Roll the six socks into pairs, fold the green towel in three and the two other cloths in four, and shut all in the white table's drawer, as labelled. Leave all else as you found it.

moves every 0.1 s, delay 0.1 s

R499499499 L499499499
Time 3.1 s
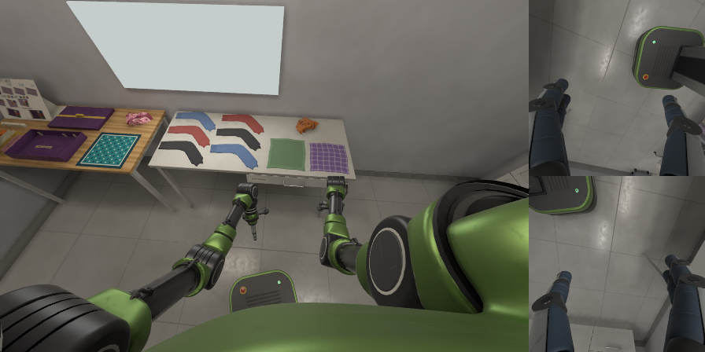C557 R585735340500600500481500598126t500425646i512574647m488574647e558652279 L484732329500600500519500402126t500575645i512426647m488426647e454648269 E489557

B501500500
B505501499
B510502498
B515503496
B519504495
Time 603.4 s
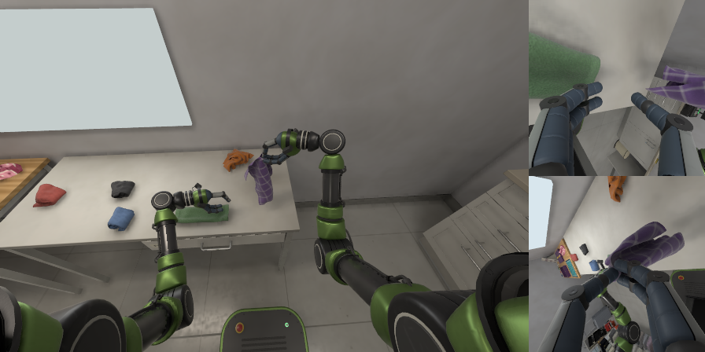C549 R502614377435573520570569479000t500494645i512505647m488506646e553643297 L454673363564573524569432526040t500529645i512472646m488472646e436654264 E497549

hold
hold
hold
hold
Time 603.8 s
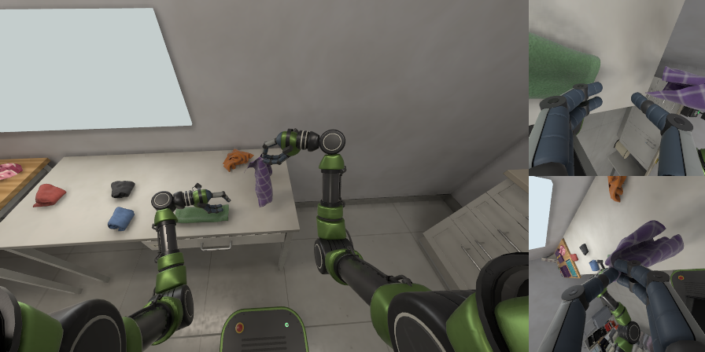C549 R502614377435573520570569479000t500494645i512505647m488506646e553643297 L454673363564573524569432526040t500529645i512472646m488472646e436654264 E497549

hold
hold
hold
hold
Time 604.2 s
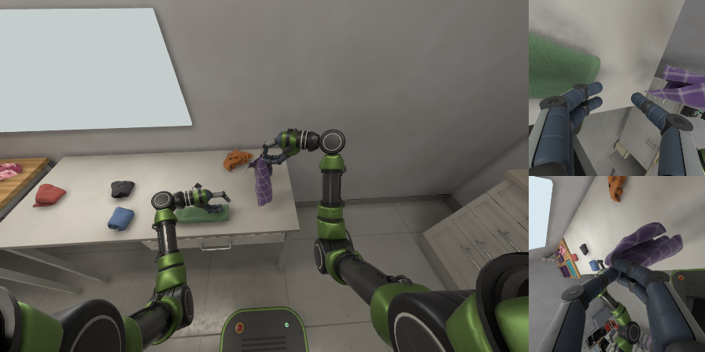C549 R502614377435573520570569479000t500494645i512505647m488506646e553643297 L454673363564573524569432526040t500529645i512472646m488472646e436654264 E497549

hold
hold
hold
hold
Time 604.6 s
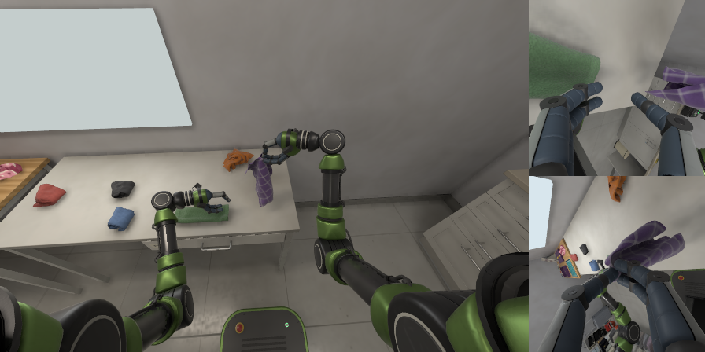C549 R502614377435573520570569479000t500494645i512505647m488506646e553643297 L454673363564573524569432526040t500529645i512472646m488472646e436654264 E497549

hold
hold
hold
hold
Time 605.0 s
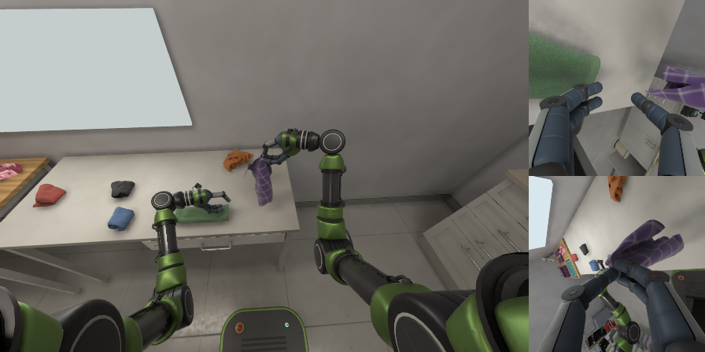C549 R502614377435573520570569479000t500494645i512505647m488506646e553643297 L454673363564573524569432526040t500529645i512472646m488472646e436654264 E497549

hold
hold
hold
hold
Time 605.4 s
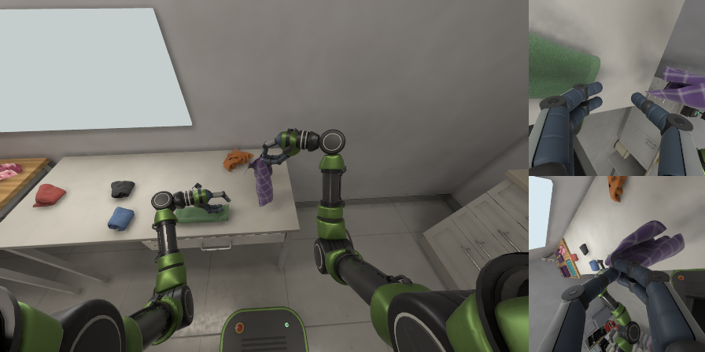C549 R502614377435573520570569479000t500494645i512505647m488506646e553643297 L454673363564573524569432526040t500529645i512472646m488472646e436654264 E497549

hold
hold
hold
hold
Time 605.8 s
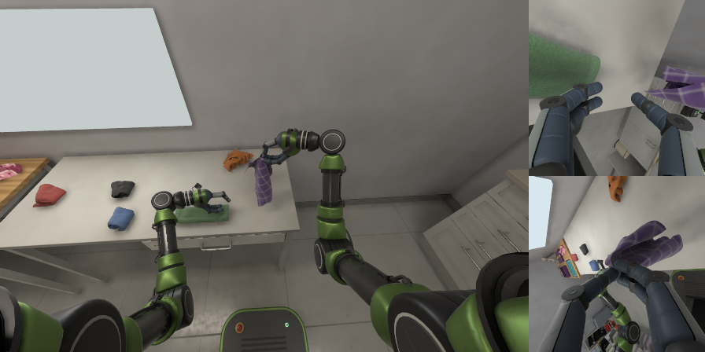C549 R502614377435573520570569479000t500494645i512505647m488506646e553643297 L454673363564573524569432526040t500529645i512472646m488472646e436654264 E497549

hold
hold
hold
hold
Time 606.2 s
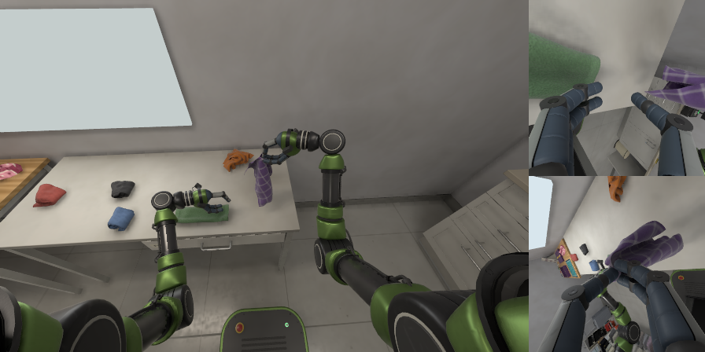C549 R502614377435573520570569479000t500494645i512505647m488506646e553643297 L454673363564573524569432526040t500529645i512472646m488472646e436654264 E497549

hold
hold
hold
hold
